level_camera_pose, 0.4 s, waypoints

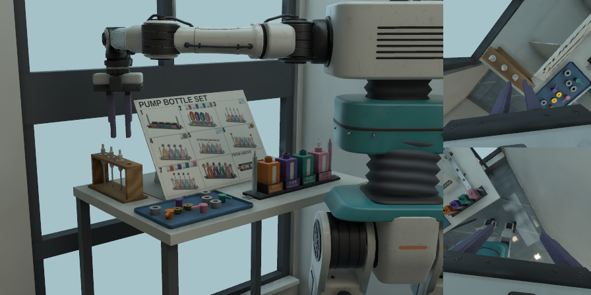R 610 44 1605, 0 100 0, 100 0 0, 128. L -281 286 1549, 1 100 -1, 100 -1 -1, 30. Base. Camera 465, 0 21 98, 100 0 0
R653511651500600500600500500128 L430571637501600499600499499030 B500500500

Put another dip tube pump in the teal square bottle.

L428587638500600499600500499030
